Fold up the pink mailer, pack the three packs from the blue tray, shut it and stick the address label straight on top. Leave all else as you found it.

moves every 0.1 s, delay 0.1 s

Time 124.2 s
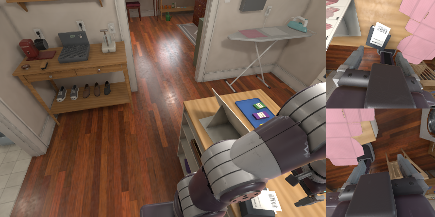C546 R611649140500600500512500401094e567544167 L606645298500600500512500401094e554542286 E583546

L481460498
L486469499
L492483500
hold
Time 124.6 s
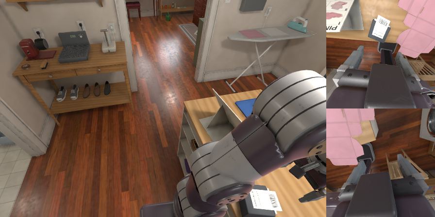C546 R611649140500600500512500401094e567544167 L601632297500600500512500401094e543538284 E583546

L499499501
hold
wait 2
L498499501
L497499501
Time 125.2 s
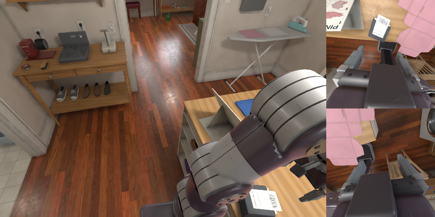C546 R611649140500600500512500401094e567544167 L600632297499600500512500401094e543538284 E583546

hold
hold
hold
B500501500
B499505500
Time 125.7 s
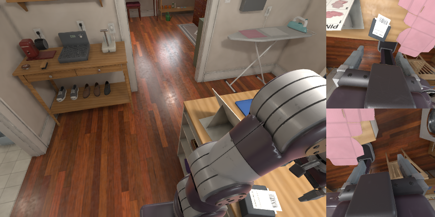C546 R611649140500600500512500401094e567544167 L600631297499600500512500401094e543538284 E583546

B499510501
B498515501
B497520501
B496525502
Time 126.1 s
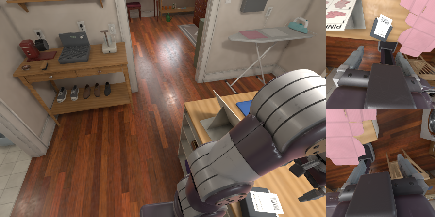C546 R611649141500600501512501401094e566544169 L600631298499600500512500401094e542538287 E583546

B496530502
B495535502
B495539503
B494544503
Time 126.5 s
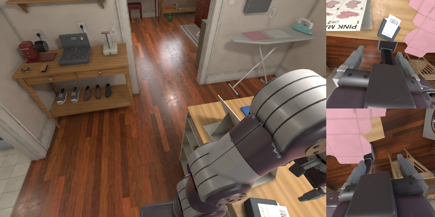C546 R611649141500600501512501401094e566544170 L600631297499600500512500401094e542538287 E583546

B493548503
B493552503
B493555504
B492558504
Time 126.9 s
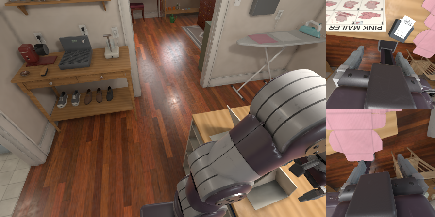C546 R611649141500600501512501401094e567544167 L600631297499600500512500401094e542538285 E583546

B491561504
B491564504
B491567504
B490569504
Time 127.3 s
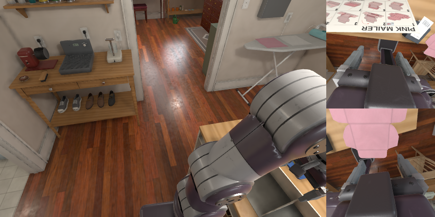C546 R611649141500600501512501401094e567544167 L600631297499600500512500401094e542538285 E583546

B490571505
B490572505
B490572505
B489574505
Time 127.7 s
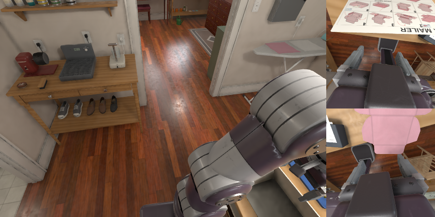C546 R611649140500600500512500401094e567544166 L600631297499600500512500401094e543538284 E583546

L499499500 B489574505
B490573505
B490573505
B490572504
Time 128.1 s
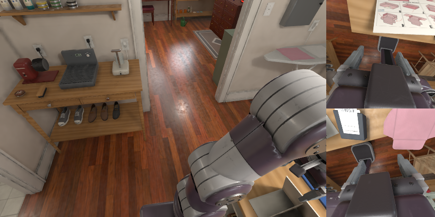C546 R611649140500600500512500401094e567544166 L600631297499600500512500401094e543538284 E583546

B490571504
B490569505
B491567505
B491565504
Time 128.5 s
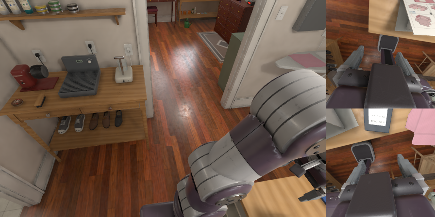C546 R611649140500600500512500401094e567544166 L600631297499600500512500401094e543538284 E583546

B491562504
B492559504
B492556503
B493552503
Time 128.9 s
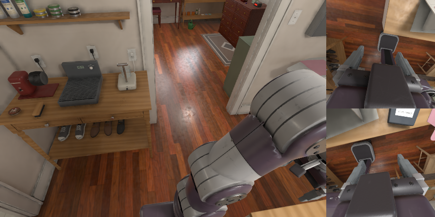C546 R611649140500600500512500401094e567544169 L600631297499600500512500401094e542538287 E583546

B493549503
B494545503
B494541503
B495536503
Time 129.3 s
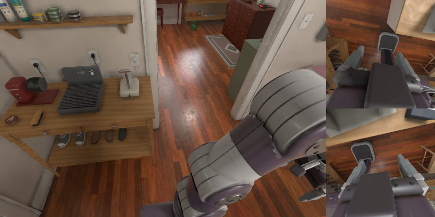C546 R611649140500600500512500401094e567544168 L600631297499600500512500401094e542538286 E583546

B496531502
B497526501
B497521501
B497516501
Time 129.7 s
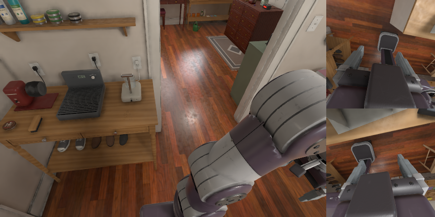C546 R611649140500600500512500401094e567544166 L600631297499600500512500401094e543538284 E583546

B498511501
B499506501
B500503499
B500504494
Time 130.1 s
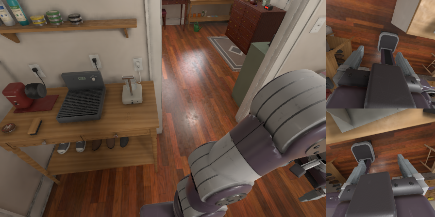C546 R611649140500600500512500401094e567544166 L600631297499600500512500401094e543538284 E583546

B500508487
B501513480
B501518473
B501522467
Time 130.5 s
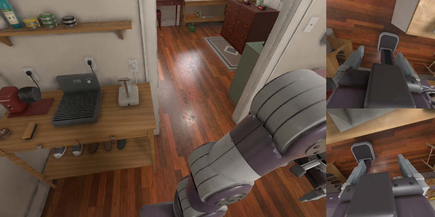C546 R611649141500600501512501401094e567544168 L600631297499600500512501401094e542538286 E583546

B501527461
B501531455
B501534449
B502538443
